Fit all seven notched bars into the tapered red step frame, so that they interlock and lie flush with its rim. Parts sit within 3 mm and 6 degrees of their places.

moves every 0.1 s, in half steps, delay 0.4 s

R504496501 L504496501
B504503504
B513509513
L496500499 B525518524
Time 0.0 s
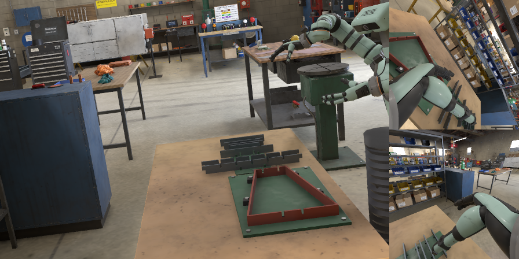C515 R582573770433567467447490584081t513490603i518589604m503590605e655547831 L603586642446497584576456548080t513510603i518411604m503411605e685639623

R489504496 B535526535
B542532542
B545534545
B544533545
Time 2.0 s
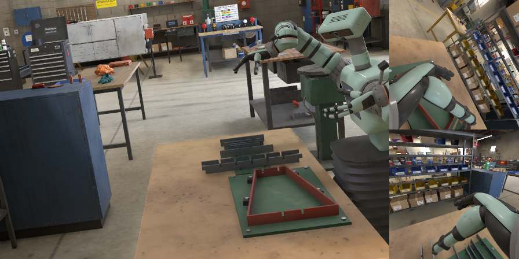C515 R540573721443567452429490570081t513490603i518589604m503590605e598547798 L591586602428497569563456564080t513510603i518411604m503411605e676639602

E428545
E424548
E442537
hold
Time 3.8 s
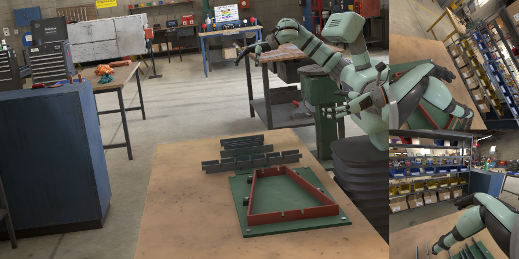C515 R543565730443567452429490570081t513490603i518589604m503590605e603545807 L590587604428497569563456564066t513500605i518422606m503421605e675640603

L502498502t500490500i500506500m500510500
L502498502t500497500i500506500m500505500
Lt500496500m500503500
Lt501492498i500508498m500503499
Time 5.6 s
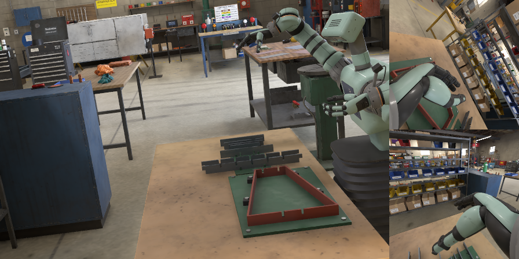C515 R547556741443567452429490570081t513490603i518589604m503590605e610543816 L588588607428497570564457564017t513475605i518446605m504446605e675641603

L420542581458548517500
L415542598451554522500
L415542617446558529500
L419544631441564536500
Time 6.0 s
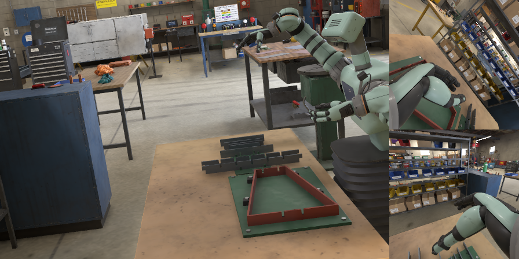C515 R547556741443567452429490570081t513490603i518589604m503590605e610543816 L578595614443506582576468556017t513475605i518446605m504446605e665645602

L427544641437568541500e383488517
L439542645434568547500e387476518
L450542641435570553500e390468524
L459544633437570555500e397460528
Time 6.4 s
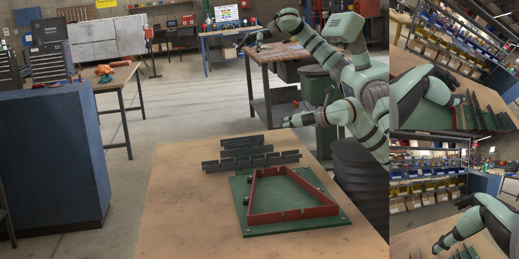C515 R547556741443567452429489570081t513490603i518589604m503590605e610543816 L561606635475531592596498526017t513475605i518446605m504446605e643648603

L468544620438568558500e407454530
L475544603441566556500e418450528
L480540584446562551500e428448527
L484536566453556546500e440450526
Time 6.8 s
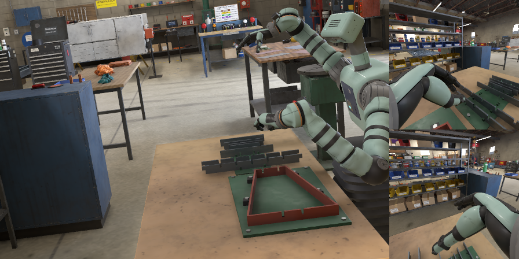C515 R547556741443567452429490570081t513490603i518589604m503590605e610543816 L548616662501564577593527476017t513475605i518446605m504446605e618643608

L487532548458550541500e451454522
L488528534465542536500e462460517
L490520523473534527500e471468515
L494512513480524519500e479476512
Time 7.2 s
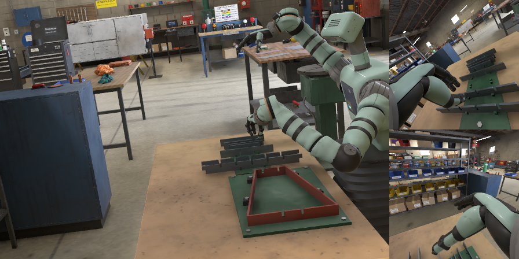C515 R547556741443567452429490570081t513490603i518589604m503590605e610543816 L540629687497594535546532417017t513475605i518446605m504446605e600633614

L497506508488514512500e488486510
L499500504495506505500
hold
hold
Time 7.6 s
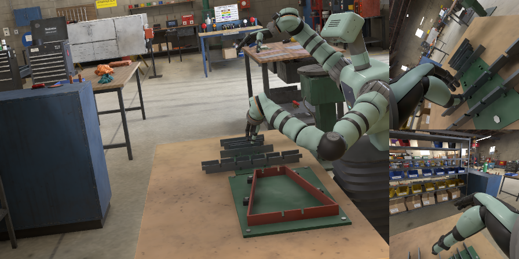C515 R547556742443567452429490570081t513490603i518589604m503590605e610543816 L536636694479597512509514401017t513475605i518446605m504446605e592624617

hold
hold
hold
hold
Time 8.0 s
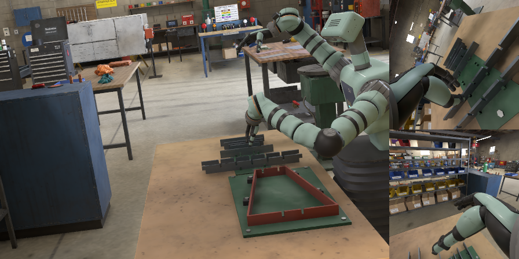C515 R547556741443567452429490570081t513490603i518589604m503590605e610543816 L536637695475596508501509400017t513475605i518446605m504446605e590622618

hold
L503518496
L501540492
L502556490
L502564490
L501558494
L502546500
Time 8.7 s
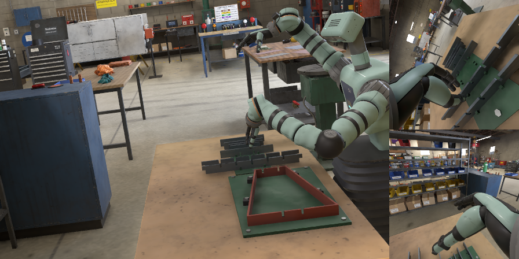C515 R547556742443567452429490570081t513490603i518589604m503590605e610543816 L536640694475596508502509400017t513475605i518446605m504446605e591623618

L502538502
L502530500
L504516501
hold
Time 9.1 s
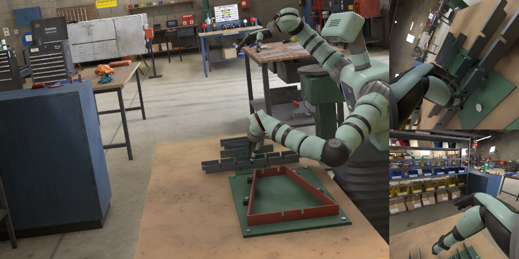C515 R547556741443567452429490570081t513490603i518589604m503590605e610543816 L535653692475597509501509400017t513475605i518446605m504446605e595630617

hold
Lt500496500i500503500m500503500
Lt500494500i500505500m500505500
Li500505500m500505500
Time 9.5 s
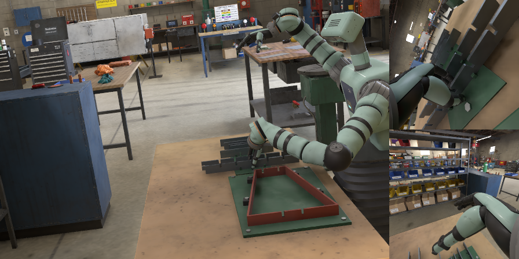C515 R547556741443567452429490570081t513490603i518589604m503590605e610543816 L535659692475596508501509400017t513476605i518446605m504446605e596634618

Lt500494500i500505500m500505500
Lt500495500i500506500m500501500
Lt500495500i500501500
Lt500498499i500503499m500502499
Lt501493497i499506497m500504498
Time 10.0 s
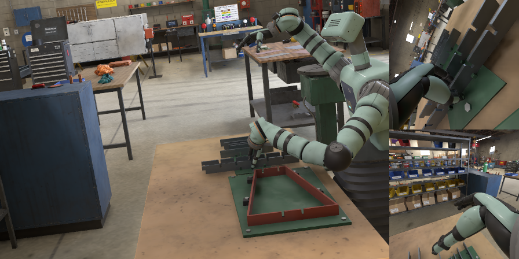C515 R547556742443567452429490570081t513490603i518589604m503590605e610543816 L535659692475596508502509400009t513471605i518450606m504449606e597634618

Lt501488495i499511496m500507498
Lt502484493i499512495m500507497
hold
L502494500
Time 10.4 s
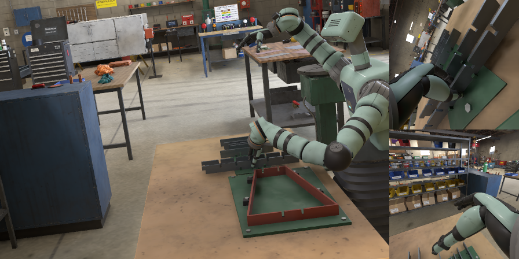C515 R547556742443567452429490570081t513490603i518589604m503590605e610543816 L536659693475596508502509400004t513467605i518451606m503450606e596634618

L502482500
L502464500
L502444500500494500500
L504432499500488500500
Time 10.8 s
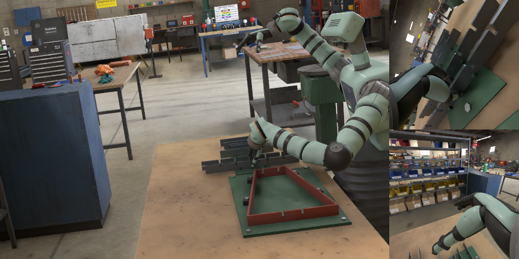C515 R547556742443567452429490570081t513490603i518589604m503590605e610543816 L535659693475596508502509400001t513466604i517453605m503452605e597634618

L505422495500484502500
L506424487500478502500
L509444471500470500500
L511464453500466500500
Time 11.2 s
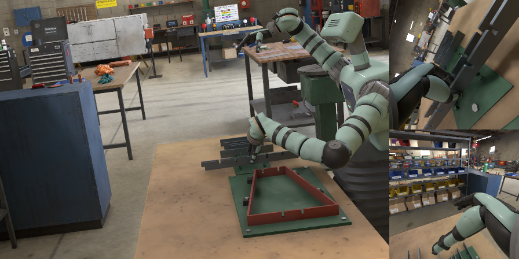C515 R546556741443567452429490570081t513490603i518589604m503590605e610543816 L535653692475597508503509400001t513466604i517453605m503452605e595631617

L512482443500464500500
L514490444500462500500t501485494e541488463
L514494444500462500500e541488467
L512494443500462500500
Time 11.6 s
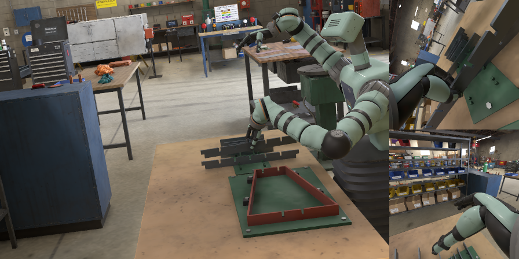C515 R547556742443567452429490570081t513490603i518589604m503590605e610543816 L536640689474596503521509403001t513466604i517453605m503452605e596621612

L512494443500462500500
L514494446500462500500
L514494446500462500500
L512494443500462500500
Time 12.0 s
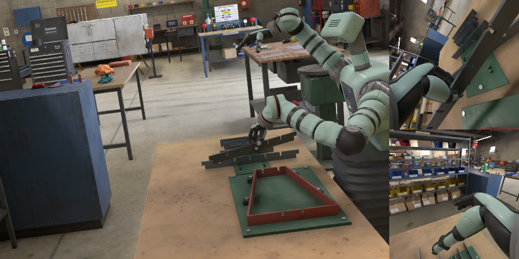C515 R547556741443567452429490570081t513490603i518589604m503590605e610543816 L538638676474596496547509412001t513466604i517453605m503452605e605617604

L511494443498462500500
L512494445498462500500
L512494443500462500500
L512494443500462500500
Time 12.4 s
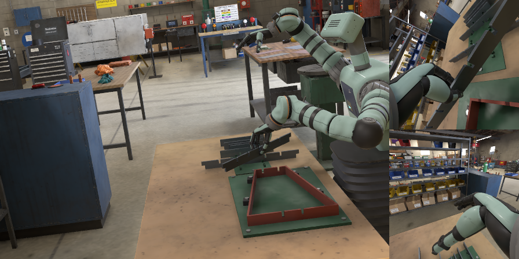C515 R547556741443567452429490570081t513490603i518589604m503590605e610543816 L541638663476596489570510430001t513466604i517453605m503452605e615610597

L514492444498462500500
L514492444498462500500
L512492443500464500500e523470498
L512492443500468500500e522462502
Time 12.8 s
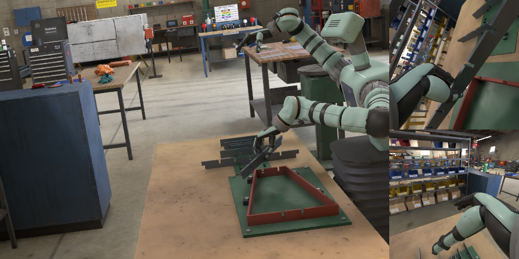C515 R547556741443567452429490570081t513490603i518589604m503590605e610543816 L543638649480597483588509453001t513466604i517453605m503452605e624602593

L513494441498472500500e524420513
L514496444498478500500e520384532
L514496446498484500500e517392540
L514502446500488500500t500485494
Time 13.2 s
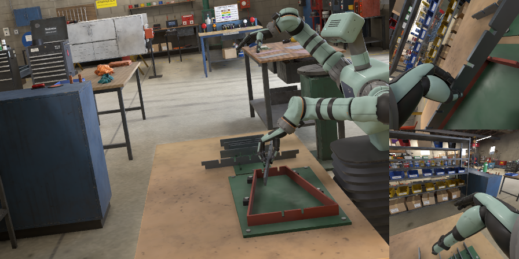C515 R547556741443567452429490570081t513490603i518589604m503590605e610543816 L545638637486597478597509479001t513466604i517453605m503452605e630593593

L513508454500492500500
L511510463500494500500
L508504479
hold
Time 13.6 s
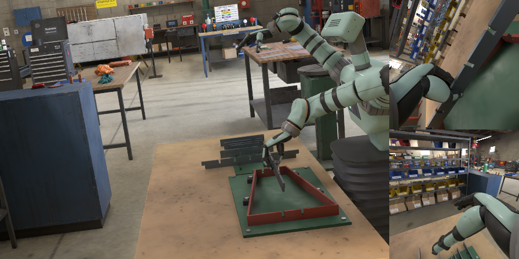C515 R547556741443567452429490570081t513490603i518589604m503590605e610543816 L547639624491596475600509496001t513466604i517453605m503452605e635571599

hold
hold
hold
hold
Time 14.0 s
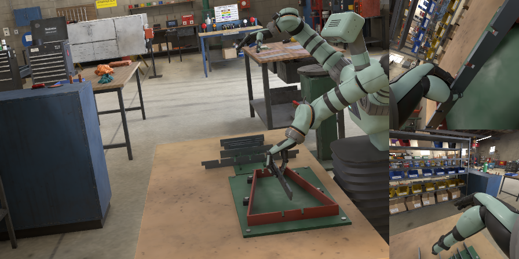C515 R547556741443567452429489570081t513490603i518589604m503590605e610543816 L549642615492597476600509501001t512466604i517453605m503452605e637566601

L504500503
L503506507
L502508509
L502510509498502502500
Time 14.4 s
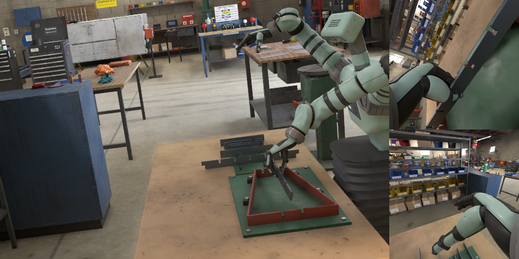C515 R547556741443567452429490570081t513490603i518589604m503590605e610543816 L549642615492597475600509501001t512466604i517453605m503452605e637566601

L502510509
L503506507
L505508505
L506512503
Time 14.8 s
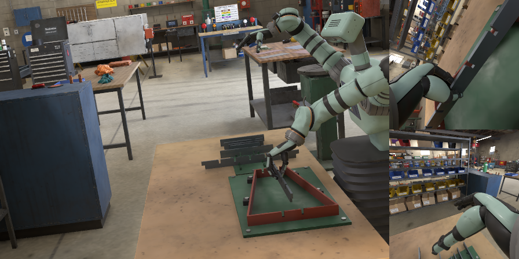C515 R547556741443567452429490570081t513490603i518589604m503590605e610543816 L549644616492597475600509501001t512466604i517453605m503452605e636569600

L504510499
L503508494
L503508496
L504506501
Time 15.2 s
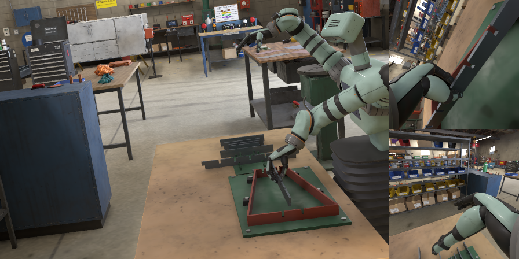C515 R547556741443567452429490570081t513490603i518589604m503590605e610543816 L549648617491596475600509500001t512466604i517453605m503452605e635573598

L504506503
L501504504
L495500503
L491498502
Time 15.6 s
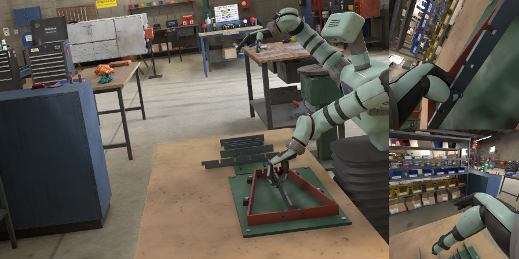C515 R547556741443567452429490570081t513490603i518589604m503590605e610543816 L549652616491596475600509500001t512466604i517453605m503452605e635577596

L487498502
L487498502
L487498502
L487500502
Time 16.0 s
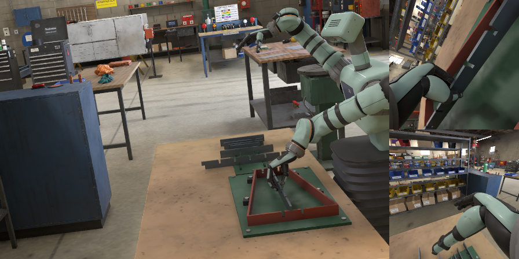C515 R547556741443567452429490570081t513490603i518589604m503590605e610543816 L548654616491596475600509500001t512466604i517453605m503452605e634581595

L489500502
L496500501
L498500502
L498498502
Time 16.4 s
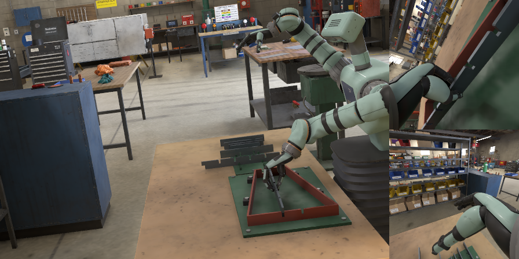C515 R547556741443567452429490570081t513490603i518589604m503590605e610543816 L545654616491596475600509500001t512467604i517453605m503452605e633588593

L500502502
L504500503
L506500503i500509497
L506498503
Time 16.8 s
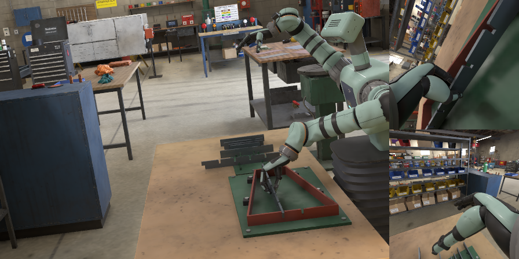C515 R547556741443567452429490570081t513490603i518589604m503590605e610543816 L543656616491596475600509500001t512467604i517453605m503453605e632592592

hold
hold
hold
L504498501t500488495i499508497m501504498
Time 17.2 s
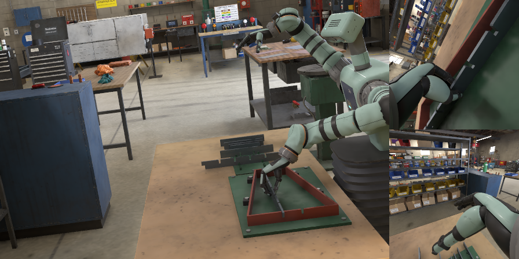C515 R547556741443567452429490570081t513490603i518589604m503590605e610543816 L542657616491596475600509500001t512467604i518453605m503453605e632594592

Lt500496499i500503499m500501500
Lt500501500i500499500m500499500
Lt500502500i500499500
Lt500502500i500498500m500498500
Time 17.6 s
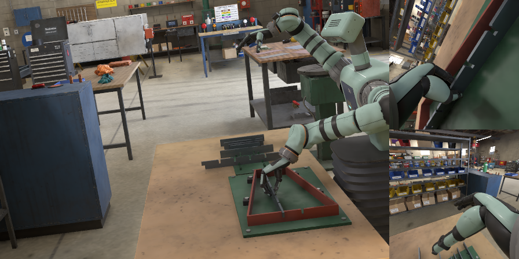C515 R547556741443567452429490570081t513490603i518589604m503590605e610543816 L543657616491596475600509500001t512466604i518453606m503452605e632594592

Lt500503500i500498500m500498500
Lt500506500i500495500m500494500
Lt500506500i499495499
Lm500498500
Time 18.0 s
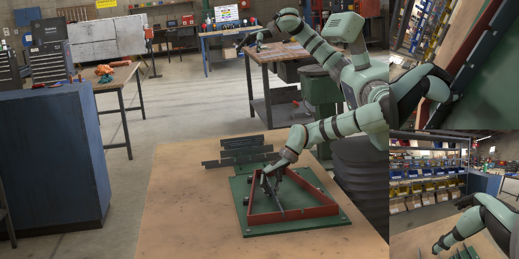C515 R547556741443567452429490570081t513490603i518589604m503590605e610543816 L543658616491596475600509500004t512468604i519451606m503451605e632594592

Lt501504500i499499500
L502494502t501503500
L502478502
L504456503500502500500
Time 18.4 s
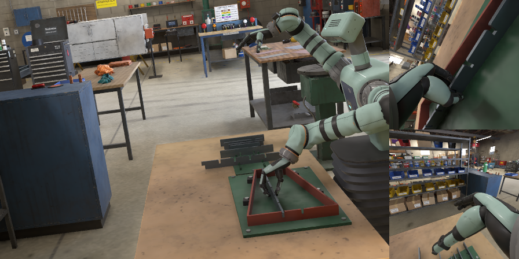C515 R547556741443567452429490570081t513490603i518589604m503590605e610543816 L543658616491596475600509500013t512472604i518447606m503446605e632594592

L502432509500504500500t500499500
L503420519500508500500t500499500
L501442541500520500500
L499474559500532500500
